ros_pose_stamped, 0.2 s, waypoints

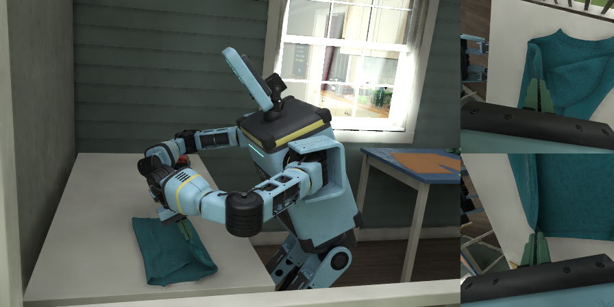R 415 -168 855, -53 -3 -85, 85 6 -53, 2. L 428 188 909, -42 -3 -91, 90 6 -42, 2. Base. Camera 653 1418 1514, -26 -93 -26, -97 25 8
right_pose: {position: {x: 0.4150, y: -0.1676, z: 0.8554}, orientation: {x: -0.658, y: -0.701, z: 0.199, w: 0.192}}
right_gripper: {position: 0.0023}
left_pose: {position: {x: 0.4285, y: 0.1878, z: 0.9090}, orientation: {x: -0.665, y: -0.715, z: 0.160, w: 0.147}}
left_gripper: {position: 0.0023}
base: {forward: 0.0000, left: 0.0000, turn_left: 0.000}

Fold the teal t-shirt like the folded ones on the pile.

right_pose: {position: {x: 0.4242, y: -0.1671, z: 0.8500}, orientation: {x: -0.648, y: -0.696, z: 0.224, w: 0.212}}
right_gripper: {position: 0.0000}
left_pose: {position: {x: 0.4517, y: 0.1899, z: 0.8938}, orientation: {x: -0.661, y: -0.711, z: 0.177, w: 0.162}}
left_gripper: {position: 0.0000}
base: {forward: 0.0001, left: 0.0000, turn_left: 0.000}
